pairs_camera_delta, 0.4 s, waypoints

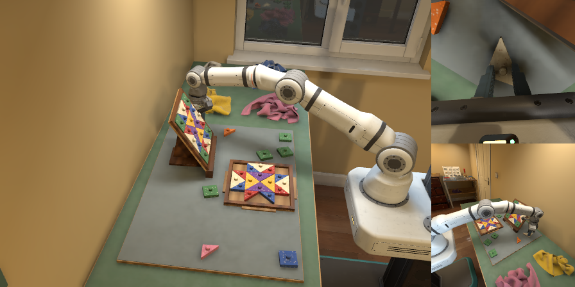R -72 -72 1625, -1 81 59, -80 35 -49, 26. Base. Camera 925, 2 -81 -58

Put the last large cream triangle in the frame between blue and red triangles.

position x=+0 y=+0 z=+0 grip=-18
